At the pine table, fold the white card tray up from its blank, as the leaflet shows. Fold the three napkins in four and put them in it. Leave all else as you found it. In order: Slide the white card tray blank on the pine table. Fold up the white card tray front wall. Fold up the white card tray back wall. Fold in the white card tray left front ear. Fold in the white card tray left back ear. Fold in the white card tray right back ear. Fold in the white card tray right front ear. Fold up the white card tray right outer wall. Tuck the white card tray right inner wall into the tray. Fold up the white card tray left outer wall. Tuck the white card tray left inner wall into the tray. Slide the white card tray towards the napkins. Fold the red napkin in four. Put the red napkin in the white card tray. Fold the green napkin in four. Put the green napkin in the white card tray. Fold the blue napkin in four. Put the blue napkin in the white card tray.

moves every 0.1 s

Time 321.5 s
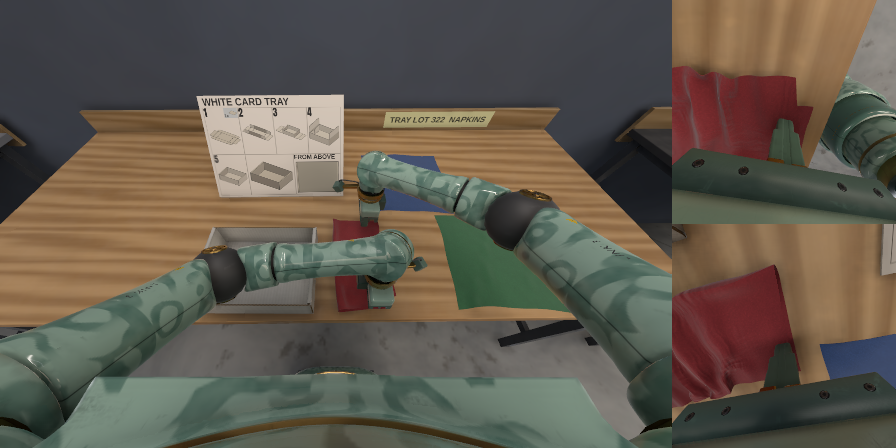C554 R524643353500600500500500600000e574570303 L526642298500600500500500400000e453590290 E500554

R501502508 L498500490e498505496
R501502507 L498500490
R501502506 L499500491
R501502505 L500500493
hold
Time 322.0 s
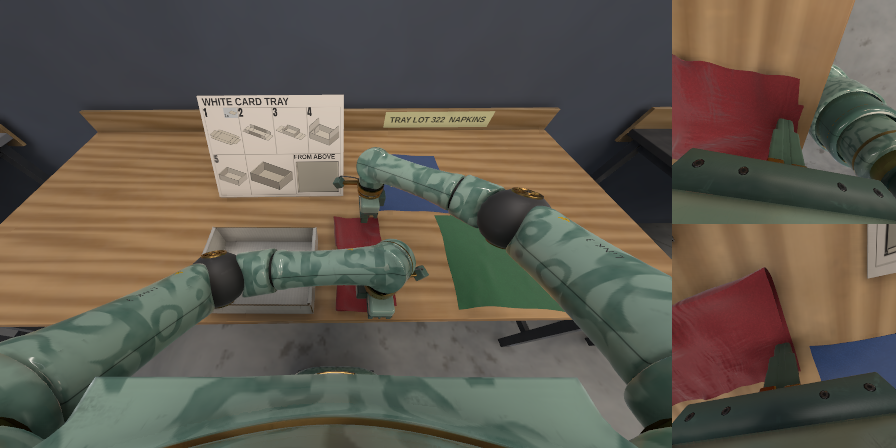C554 R524643357500600500500500600000e571569304 L525642293500600500500500400000e452591289 E500554

L500500499
hold
hold
R500498501 L500497500
R502493501 L500493500
R508486499 L500491502
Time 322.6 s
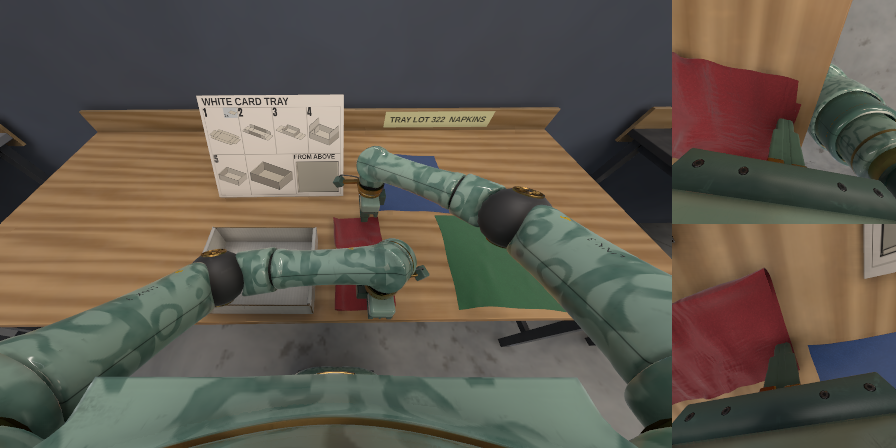C554 R524642357500600500500500600000e571569304 L525640293500600500500500400000e452591289 E500554

R517481497 L499490502500500500513
R527482497e530489499 L499489505
R534486497e534490496 L498489508500500500519
R539490496e536493491 L497492513
R542493494500500500500e536495488 L497495517500500500511
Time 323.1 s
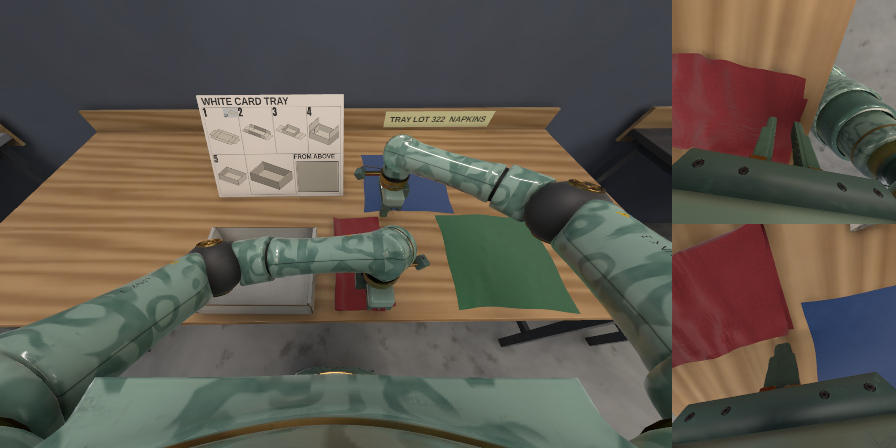C554 R537634356500600500500500600000e588564302 L524635296500600500500500400022e452587292 E500554

R544494492 L497497520
R545495489 L497499521501500500511
R543497482 L497499521
R540499475 L496499521500500500510
R538500471 L496498522
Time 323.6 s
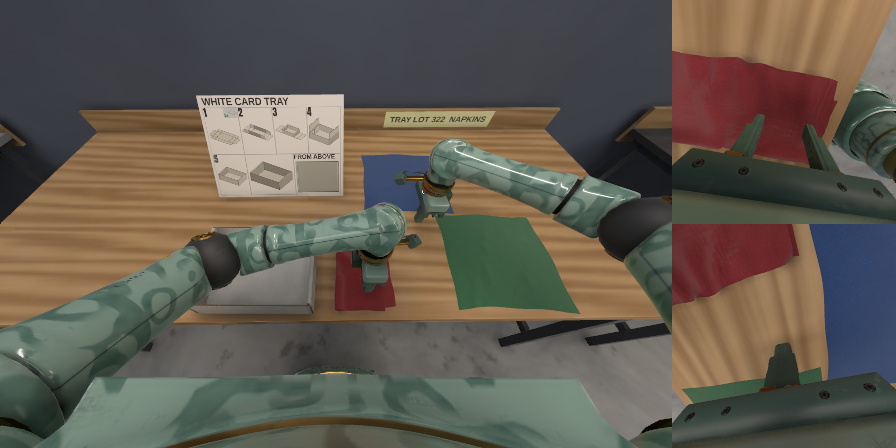C554 R564632347500600500500500600000e609562291 L522634308500600500500500400054e451585294 E500554

R536500469 L497498522500500500510
R535500469 L497499520
R534500471500500499500 L497499519501500500506
R532502472 L497501518
R530504475 L497504516
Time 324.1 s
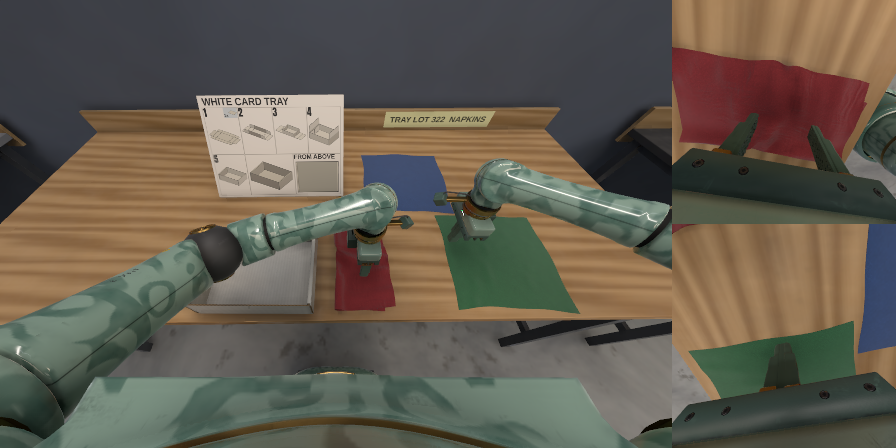C554 R583632331500600501500499600000e626558275 L520634320500600500500500400070e452582296 E500554

R526512479 L498509513
R520517485 L499511509
R511512492 L499507505
L499502502
hold
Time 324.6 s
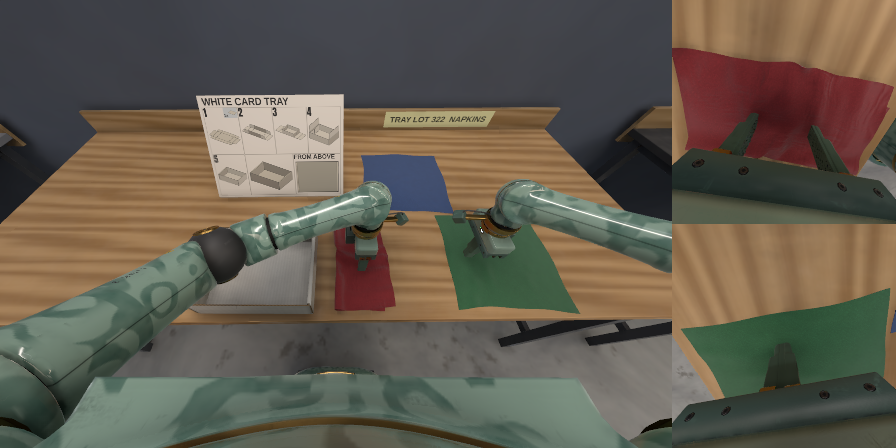C554 R592638324500600500500500600000e630558267 L520638324500600500500500400070e453583295 E500554

hold
L505496490500500500493
L510493481
R500499499 L514495478500500500493e508504495
L516498477
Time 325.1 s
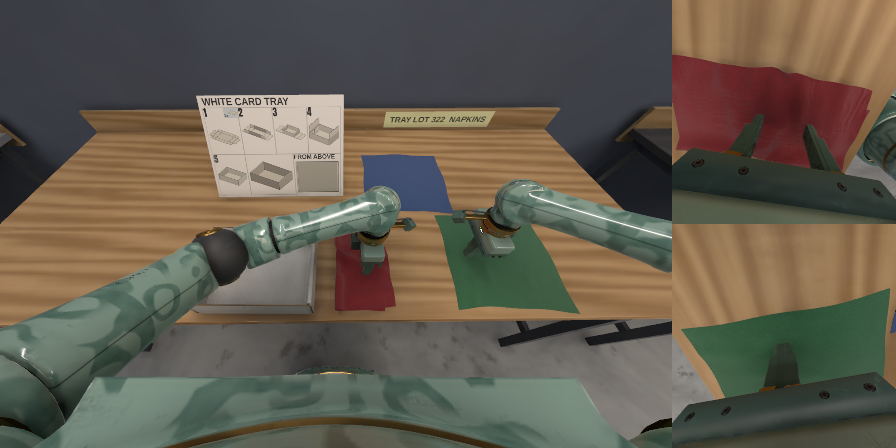C554 R592638324500600500500500600000e630558267 L524636318500600500500500400056e455584294 E500554

L517499475500500500493
L518500475
L518500475500500500493
L518500474
L517501475499500500493
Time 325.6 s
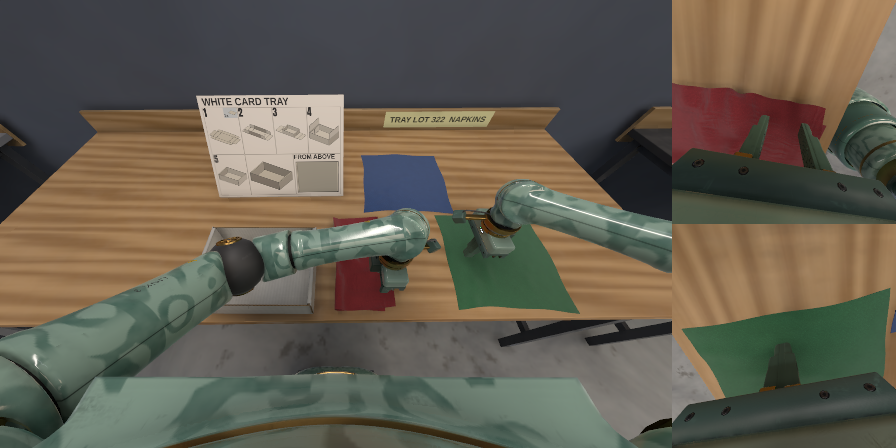C554 R592638324500600500500500600000e630558267 L534636304500600501500501400042e462585291 E500554

L515502478
L511507482500500500493
L508513487
L504512493500500500493
L500508498
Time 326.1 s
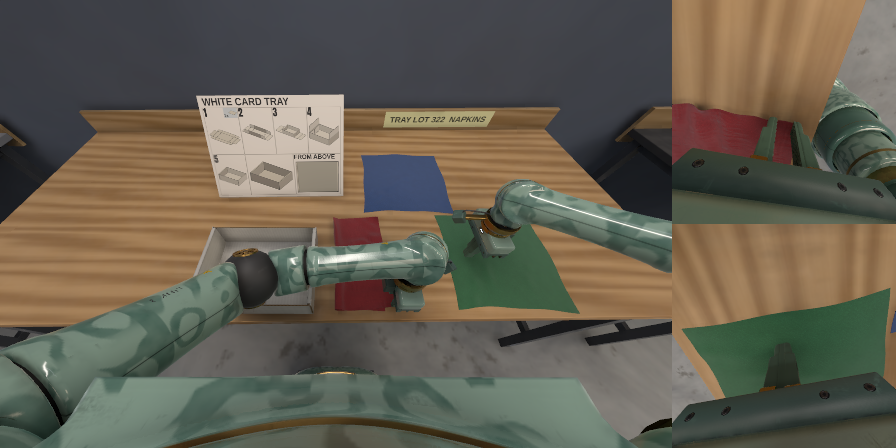C554 R592638324500600500500500600000e630558267 L539641296500600500501500400021e467588287 E500554

L497504499500500500493
L494501499
L491501498500500500495
L490501498
L490501497500500500497
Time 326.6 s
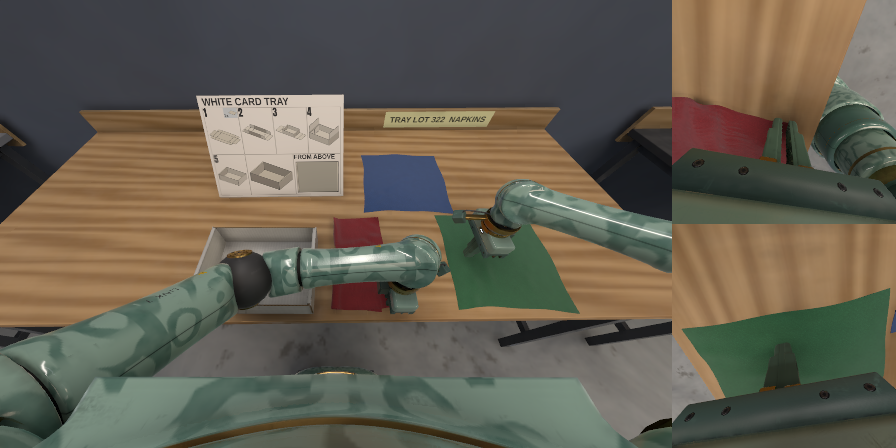C554 R592638324500600500500500600000e630558267 L536642295500600500501500400008e464589287 E500554

L490501497
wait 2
L499501500
hold
L499500500
L499497500
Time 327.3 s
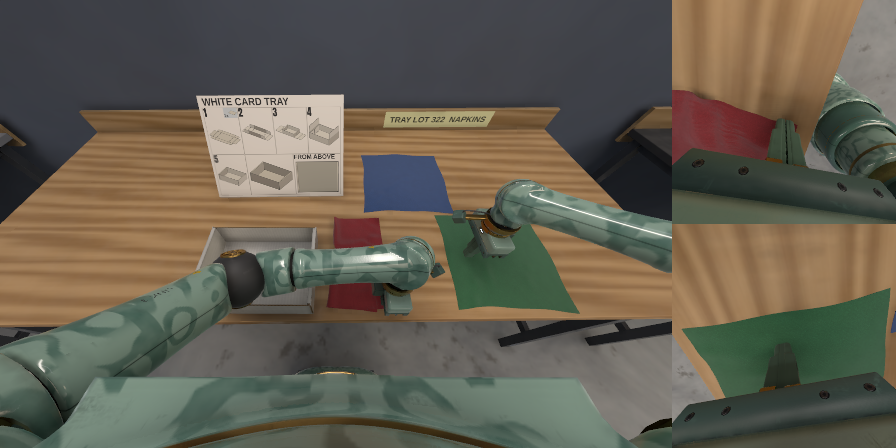C554 R592638324500600500500500600000e630558267 L534642295500600500501500400000e461589288 E500554

L499492501500501500500
L498485504500504500500
L495482509500506500517
L491487517500504500500e492495507
L487493523500501500530
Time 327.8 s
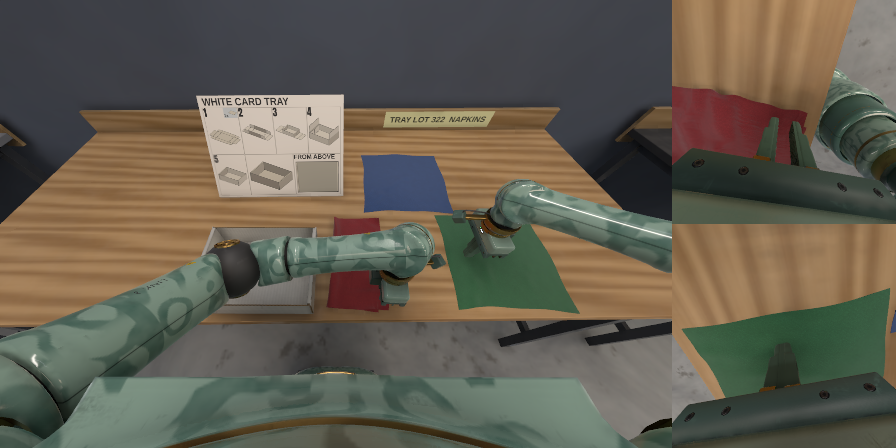C554 R592638324500600500500500600000e630558267 L531635299500600500494500400017e459587291 E500554

L485497527
L484498529500500500517
L484499529
L484499528500500500515
L484499527
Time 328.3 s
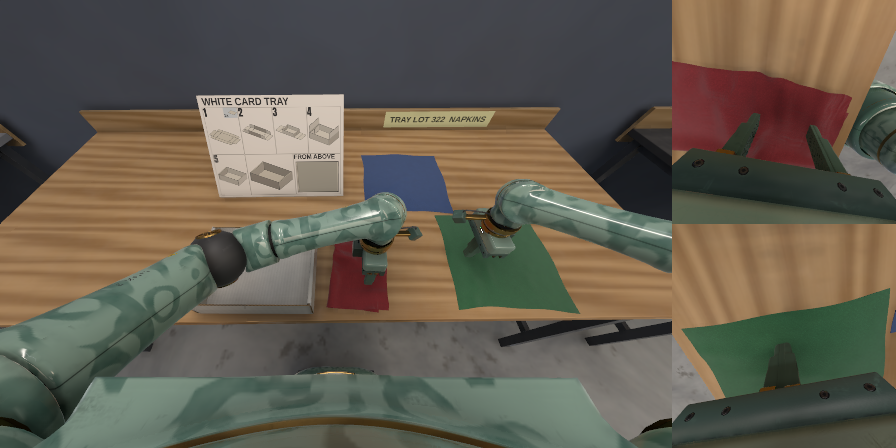C554 R592638324500600500500500600000e630558267 L523634315500600500494500400067e453584295 E500554

L485501526500500500503
L488507522
L491512517
L495509509
hold
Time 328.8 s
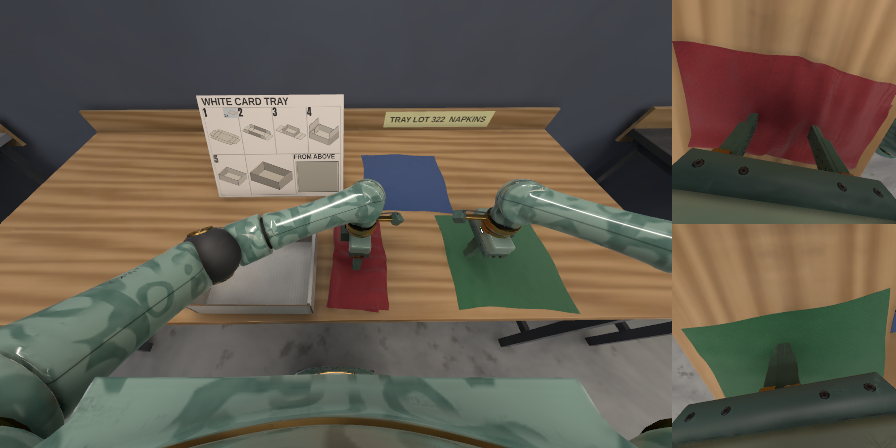C554 R592638324500600500500500600000e630558267 L517638325500600499494499400070e451583295 E500554

hold
hold
L500504498
L501507496
L501507497
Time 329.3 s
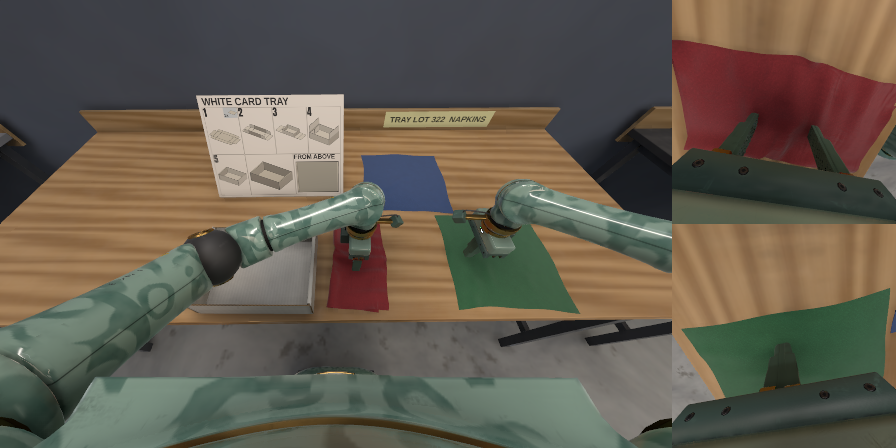C554 R592638324500600500500500600000e630558267 L517639325500600500494500400070e451584294 E500554

L501506499
L500505499
L500503499
L500502499
hold
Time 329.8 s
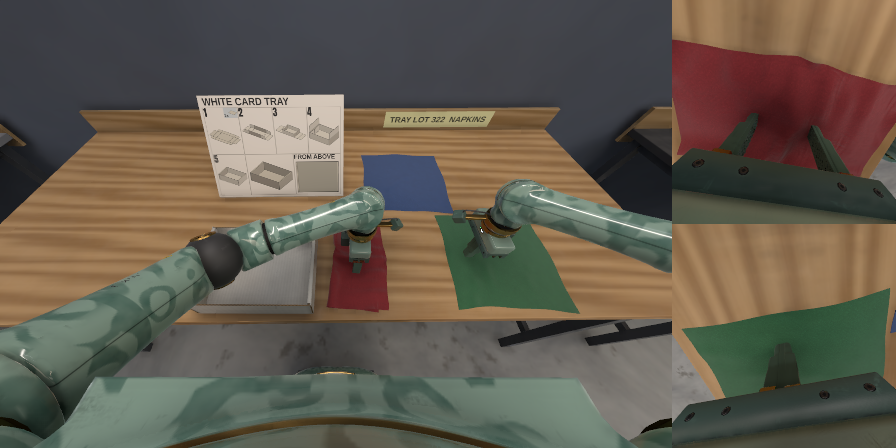C554 R592638324500600500500500600000e630558267 L517641325500600500494500400070e451585294 E500554

hold
L500502499500500500497
L500502499500500500496
L499502500499500500500
L499502500499500500497
